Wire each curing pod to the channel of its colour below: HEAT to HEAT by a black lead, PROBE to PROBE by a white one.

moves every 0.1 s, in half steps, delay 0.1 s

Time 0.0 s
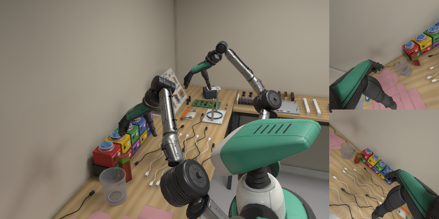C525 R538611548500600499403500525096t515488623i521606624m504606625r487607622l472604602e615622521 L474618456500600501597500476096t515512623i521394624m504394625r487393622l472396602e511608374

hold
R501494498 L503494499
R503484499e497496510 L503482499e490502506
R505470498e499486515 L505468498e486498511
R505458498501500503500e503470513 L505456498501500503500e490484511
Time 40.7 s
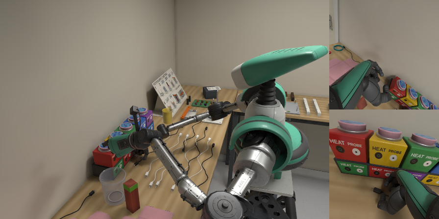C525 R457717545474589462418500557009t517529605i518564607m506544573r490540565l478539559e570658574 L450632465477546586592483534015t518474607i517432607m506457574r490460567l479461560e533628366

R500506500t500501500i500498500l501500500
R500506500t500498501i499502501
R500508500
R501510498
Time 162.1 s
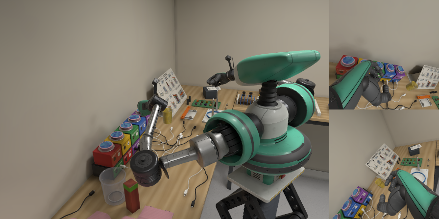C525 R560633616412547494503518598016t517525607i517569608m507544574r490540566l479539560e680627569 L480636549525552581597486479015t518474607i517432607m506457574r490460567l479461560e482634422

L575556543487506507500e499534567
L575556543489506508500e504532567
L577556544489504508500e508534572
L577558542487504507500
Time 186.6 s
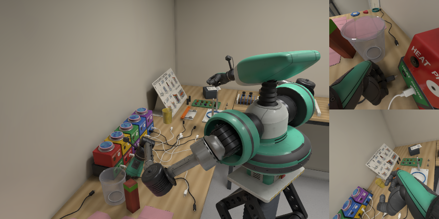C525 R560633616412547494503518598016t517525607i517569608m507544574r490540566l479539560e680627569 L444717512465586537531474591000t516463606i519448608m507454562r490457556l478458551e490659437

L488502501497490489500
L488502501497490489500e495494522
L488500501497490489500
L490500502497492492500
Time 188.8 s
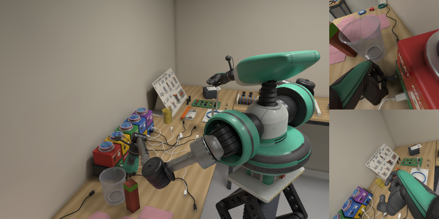C525 R560633616412547494503518598016t517525607i517569608m507544574r490540566l479539560e680627569 L441716514472591531517474595000t516463606i519448608m507454562r490457556l478458551e489658446

L495498504
L491498504
L489498503
L489498499
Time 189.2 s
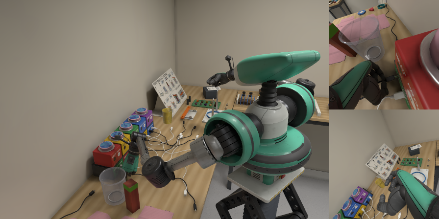C525 R560633616412547494503518598016t517525607i517569608m507544574r490540566l479539560e680627569 L440716515472591531518473595000t516463606i519448608m507454562r490457556l478458551e489658447

L490498497t503492496
L489498499t503491496i502509495
Lt503489495i502510494
Lt503488494i502511493
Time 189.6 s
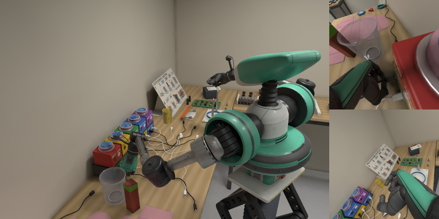C525 R560633616412546494503518598016t517525607i517569608m507544574r490540566l479539560e680627569 L439716515472591531518473595000t515463606i519447608m507454562r490457556l478458551e489658447

L493500501t504487493i503512492
Lt504486492i503514491
hold
hold
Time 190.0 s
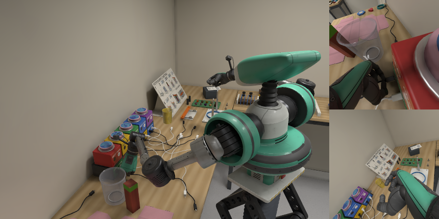C525 R560633616412546494503518598016t517525607i517569608m507544574r490540566l479539560e680627569 L439716515472591531518473595000t515462607i519448608m507454562r490457556l478458551e489658447

L488498501i503513491
L484498501
L482498504
L481496506
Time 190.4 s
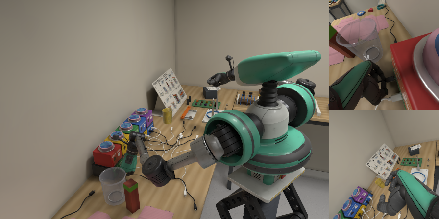C525 R560633616412546494503518598016t517525607i517569608m507544574r490540566l479539560e680627569 L438716514472591530518474595000t515462606i519448608m507454562r490457556l478458551e489658448

L484498505
L487498504
hold
hold
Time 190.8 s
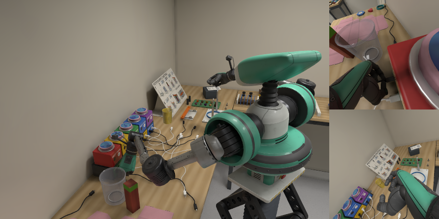C525 R560633616412546494503518598016t517525607i517569608m507544574r490540566l479539560e680627569 L437715515472591530518474595000t515462606i519447608m507454562r490457556l478458551e489658449

hold
L496500498
L506502492m500501501
Lt504491494i502507494m500500502r500501502l500501501
L502500496t503495497i501501498m500501507r500501504l501502505
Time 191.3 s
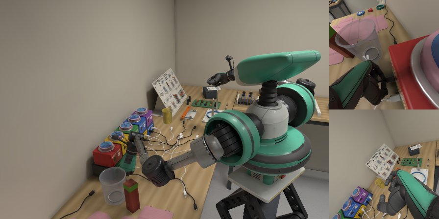C525 R560633616412547494503518598016t517525607i517569608m507544574r490540566l479539560e680627569 L437716515472591531518473595000t515462607i519448608m507455562r490457556l478458551e489658447

L505488496t502505501i499491500m500500508r500502508l501503506
L510474494t501510500i497487500r500501505l501502506
L519456489t501511500i497486500m500500505l500501504
L527440487500502500500t500506500i498493500m500501504r500500502
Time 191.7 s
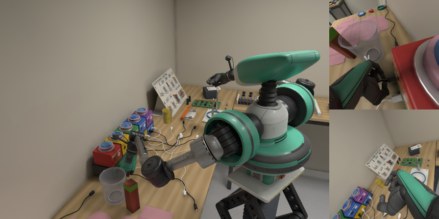C525 R560633616412547494503518598016t517525607i517569608m507544574r490540566l479539560e680627569 L439713514472591531517474595004t517466607i519440608m507455570r490460562l479461557e489658446

L531430484499510502500t500501500i499499500l500500502e486476461
L531428484500520504500t500502500i500499500r500500502
L528430485500530504500r500500502
L524436483500536504500
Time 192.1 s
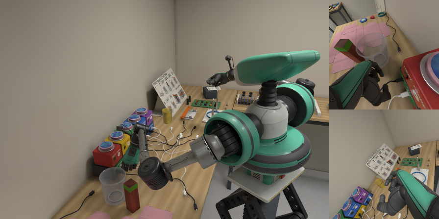C525 R560633616412547494502518598016t517525607i517569608m507544574r490540566l479539560e680627569 L445699511473590533525474593013t517472607i517433608m507456574r490460564l478461560e486653438

L516438481499536506500
L507440477499536506500
L489444472501536507500
L472452468501536507500
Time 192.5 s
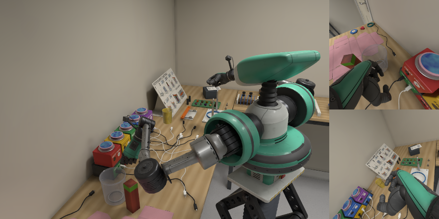C525 R560633616412547494503518598016t517525607i517569608m507544574r490540566l479539560e680627569 L449686507478589539550476583015t518474607i518432608m507456574r490460566l478461560e484646427

L456464467499536506500
L447478466499538506500
L440490467501536507500
L438496468501536507500
